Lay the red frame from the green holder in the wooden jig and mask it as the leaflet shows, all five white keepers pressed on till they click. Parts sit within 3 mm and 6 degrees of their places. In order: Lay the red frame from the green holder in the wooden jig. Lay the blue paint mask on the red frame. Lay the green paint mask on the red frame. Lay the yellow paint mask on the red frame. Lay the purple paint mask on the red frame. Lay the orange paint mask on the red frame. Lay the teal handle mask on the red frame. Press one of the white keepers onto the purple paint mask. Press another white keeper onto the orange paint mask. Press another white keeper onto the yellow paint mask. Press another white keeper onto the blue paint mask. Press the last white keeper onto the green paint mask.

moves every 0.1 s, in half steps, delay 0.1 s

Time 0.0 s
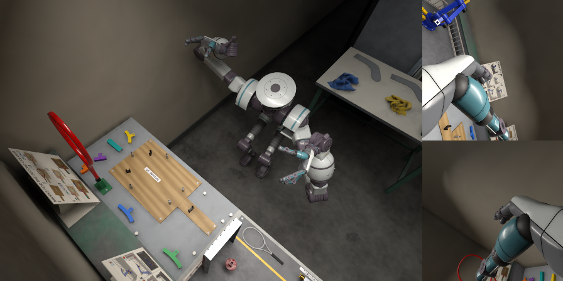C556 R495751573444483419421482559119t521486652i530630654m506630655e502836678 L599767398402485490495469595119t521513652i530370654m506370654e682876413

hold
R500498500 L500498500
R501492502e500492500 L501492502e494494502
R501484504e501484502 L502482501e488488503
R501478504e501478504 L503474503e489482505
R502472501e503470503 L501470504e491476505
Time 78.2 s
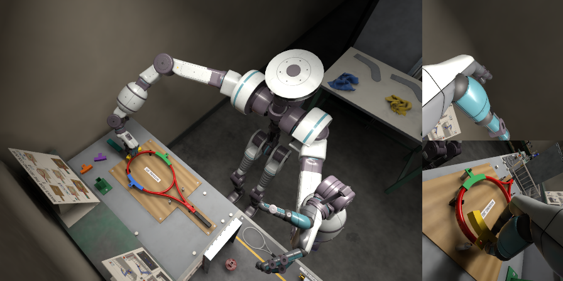C556 R394879469482594472584500446006t522539653i524576655m509556579e451762550 L548676294401485496501469595119t521514652i530370654m506370654e619790326

R500526500501492502500
R499522498
R500516500e495498485
R502510501e495500489
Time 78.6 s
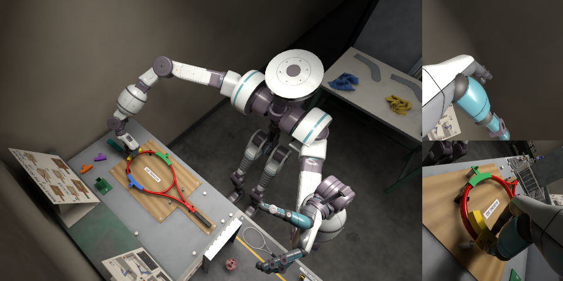C556 R394884468482594472587502450006t522539653i524576655m509556579e450764546 L548676294401485496501469595119t521514652i530370654m506370654e619790326

hold
hold
R500500500
hold
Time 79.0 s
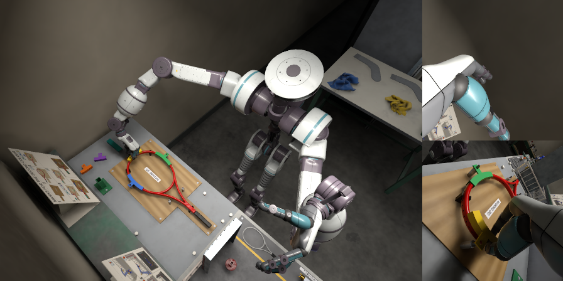C556 R394885468482594472587502450006t522539653i524576655m509556579e450764545 L548676294401485496501469595119t521514652i530370654m506370654e619790326

hold
hold
R500498500
R501494502
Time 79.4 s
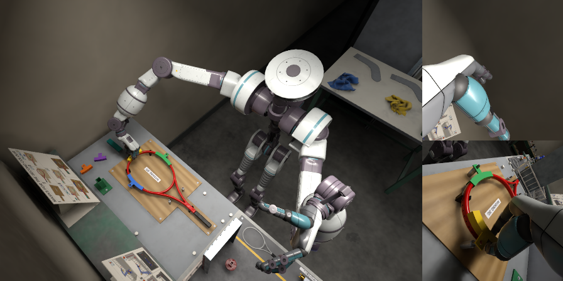C556 R394885468482594472587502450006t522539653i524576655m509556579e450764545 L548676294401485496501469595119t521514652i530370654m506370654e619790326

R501490502
R500486500
R500484500
R500482500
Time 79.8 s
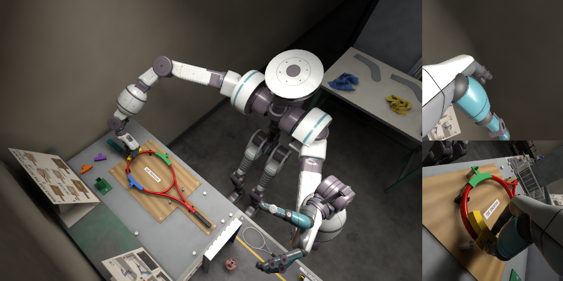C556 R394883469482594472587502450006t522539653i524576655m509556579e450763546 L548676294401485496501469595119t521514652i530370654m506370654e619790326

R500482500
R499482498
hold
hold
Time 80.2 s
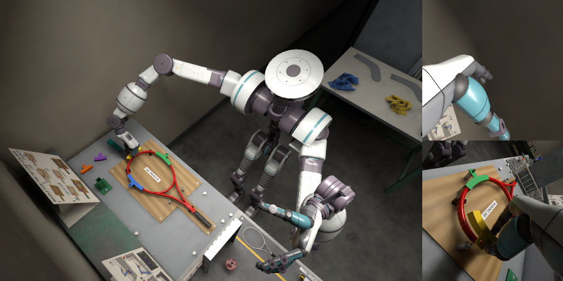C556 R394879469482594472587502450006t522539653i524576655m509556579e451762548 L548676294401485496501469595119t521514652i530370654m506370654e619790326

R500500500
hold
L500500500
R500498500 L499506498e488506501
L496514495e473516502
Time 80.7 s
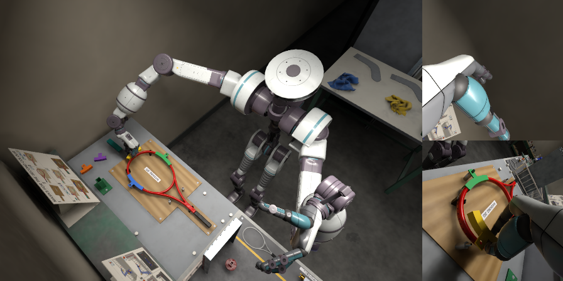C556 R394879469482594472587502450006t522539653i524576655m509556579e451761548 L548676294401485496501469595119t521514652i530370654m506370654e619790326

R498498501e498506509 L494522493502500499500e465522500
Re500508513 L495524497e463524496
Re499512517 L498522501e465524494
Re499520519 L500524500e465526494
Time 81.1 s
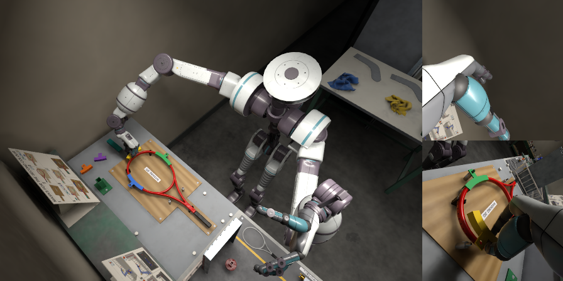C556 R394879468482594472587502450006t522539653i524576655m509556579e451763550 L547681293401485496501468595119t521514652i530370654m506370654e612794327

R501496498e502522520 L502520501e467524493
Re501522518 L501518504e467522493
R500500500e503524516 L501520504e469522494
Re503524516 L503516503e470518496
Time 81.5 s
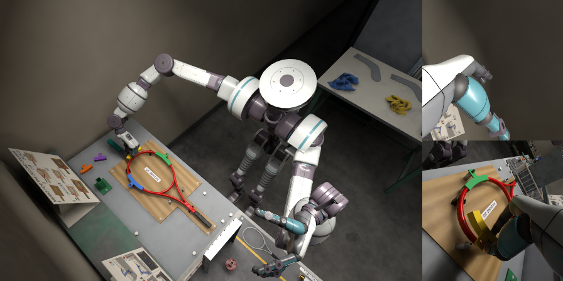C556 R394879469481594472587502450006t522539653i524576655m509556579e451767554 L547685293401485496501468595119t521514652i530370654m506370654e605800325

R500500500e501520512 L503510503e472512498
R500504500e500516506 L503508503e475510501
Re501510502 L503502503498500501500e476504503
L503498503e481500506
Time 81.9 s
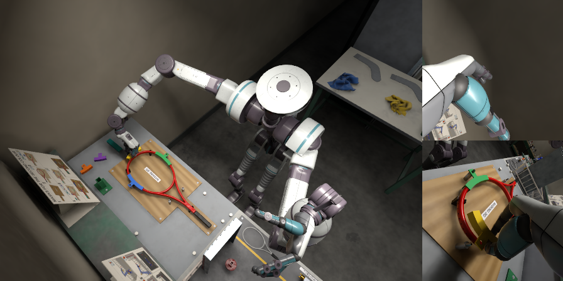C556 R394879469482594472587502450006t522539653i524576655m509556579e452771557 L548689294401485496501468595119t521514652i530370654m506370654e599803325

Le488500503
R502500499
hold
hold
